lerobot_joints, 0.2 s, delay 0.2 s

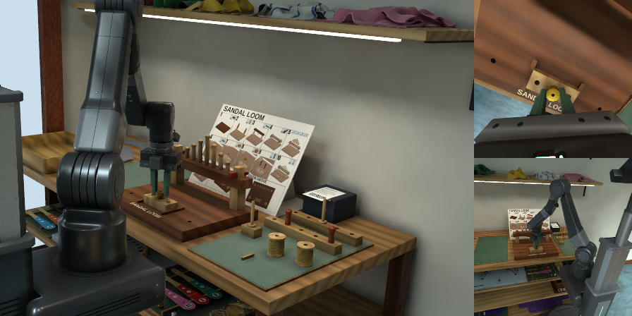R joints -44 39 99 0 41 12, 420 254 78, 0 0 -100, 52 -85 0, 25. Torso joints 480. Base. Camera -524 -1056 626, 66 70 -26, 73 -68 5
{"j1.pos": -43.7, "j2.pos": 39.3, "j3.pos": 99.3, "j4.pos": -0.2, "j5.pos": 41.1, "j6.pos": 12.4, "grip.pos": 23, "t1.pos": 480.4, "forward.pos": 0.0, "left.pos": 0.0, "turn_left.pos": 0.0}

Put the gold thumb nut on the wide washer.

{"j1.pos": -43.6, "j2.pos": 39.3, "j3.pos": 99.3, "j4.pos": 0.1, "j5.pos": 41.1, "j6.pos": 61.0, "grip.pos": 0, "t1.pos": 480.4, "forward.pos": 0.0, "left.pos": 0.0, "turn_left.pos": 0.0}
